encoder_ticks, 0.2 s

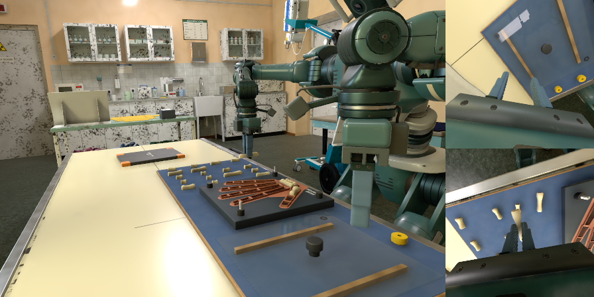R joints 99 59 -111 128 85 -77 70, 353 -222 810, 1 -1 -100, 2 100 -1, 10. L joints 95 63 -95 89 -88 89 -20, 488 384 869, 0 0 -100, -72 -69 0, 46. Torso joints 292. Base. Camera 783 657 1034, -35 -91 -21, -93 37 -4
3176,2717,787,3500,3019,1172,2844,10,3126,2765,971,3057,1049,3065,1815,46,292,0,0,2048

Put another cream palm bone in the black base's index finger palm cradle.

3162,2576,809,3453,3040,1185,2901,8,3125,2765,971,3057,1050,3064,1815,46,292,0,0,2048
